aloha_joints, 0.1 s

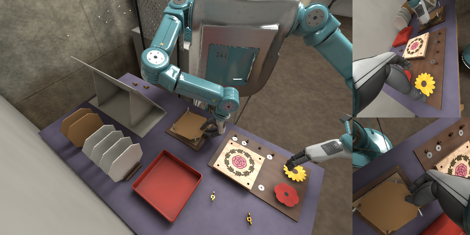R joints 87 9 -106 97 74 -83 13, 373 -61 31, -8 -72 -69, 18 67 -72, 1, tips 14 38 124, 21 55 126, 4 54 127. L joints 39 56 -30 96 88 -73 -48, 477 299 81, 0 0 -100, -38 92 0, 89, tips 15 5 125, 21 -98 125, 4 -99 125. Torso joints 300. Base. Camera 830 -54 656, -61 -18 -77, -25 97 -3
[0.682, 0.970, -0.526, 1.676, 1.544, -1.268, -0.834, 0.93, 0.015, 0.005, 0.125, 0.021, -0.098, 0.125, 0.004, -0.099, 0.125, 1.517, 0.158, -1.857, 1.694, 1.297, -1.457, 0.223, 0.01, 0.014, 0.038, 0.124, 0.021, 0.055, 0.126, 0.004, 0.054, 0.127, 0.300, 0.000, 0.000, 0.000]

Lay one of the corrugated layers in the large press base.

[0.682, 0.970, -0.526, 1.675, 1.544, -1.268, -0.835, 0.93, 0.015, 0.005, 0.125, 0.021, -0.098, 0.125, 0.004, -0.100, 0.125, 1.509, 0.156, -1.861, 1.689, 1.287, -1.448, 0.222, 0.00, 0.014, 0.045, 0.122, 0.021, 0.050, 0.123, 0.004, 0.047, 0.123, 0.300, 0.000, 0.000, 0.000]
